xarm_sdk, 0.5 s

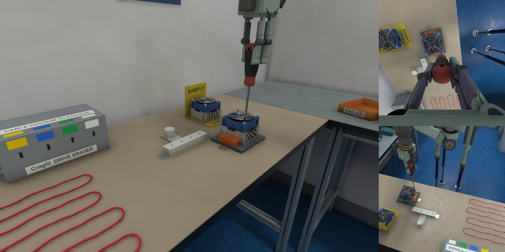R 667 -102 1070, 0 -1 -100, -99 13 0, 33. Base. Camera 314 400 1128, 71 -59 -40, -64 -77 1
arm.set_servo_cartesian([666.5, -101.7, 1069.9, -179.9, -0.3, -97.6])
arm.set_gripper_position(233)
base.move(0.0, 0.0, 0.0)

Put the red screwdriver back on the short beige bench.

arm.set_servo_cartesian([669.6, -88.7, 1089.9, -179.9, -0.3, -97.2])
arm.set_gripper_position(192)
base.move(-0.1, 0.0, 0.0)
